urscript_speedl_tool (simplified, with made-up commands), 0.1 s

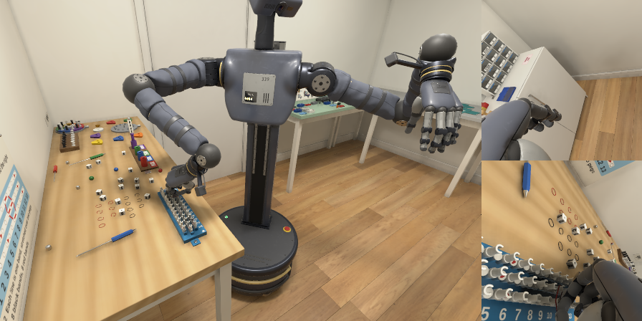R -194 489 671, -3 90 43, -100 0 -6, 0, tips 17 41 107, 19 51 108, 7 44 68, -10 41 60, -21 41 55. L 448 209 546, 0 100 0, 25 0 97, 96, tips 15 12 123, 21 -106 124, 4 -106 125, -13 -107 122, -28 -104 102. Base. Camera 530, 1 47 89, 100 -3 0

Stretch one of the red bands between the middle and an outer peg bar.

right: speedl(in_tool([-0.016, 0.010, 0.014, -0.01, 0.40, 0.01]), a=5)
right: rq_move(255)
right: set_thumb([0.000, 0.000, 0.000])
right: set_index([0.000, 0.000, 0.000])
right: set_middle([0.000, 0.000, -0.012])
right: set_ring([0.008, 0.002, -0.012])
right: set_little([0.000, 0.000, 0.000])
left: speedl(in_tool([0.000, 0.000, 0.000, 0.00, 0.00, 0.00]), a=5)
left: rq_move(0)
left: set_thumb([0.000, 0.000, 0.000])
left: set_index([0.000, 0.000, 0.000])
left: set_middle([0.000, 0.000, 0.000])
left: set_ring([0.000, 0.000, 0.000])
left: set_little([0.000, 0.000, 0.000])
set_base([0.000, 0.000, 0.00])
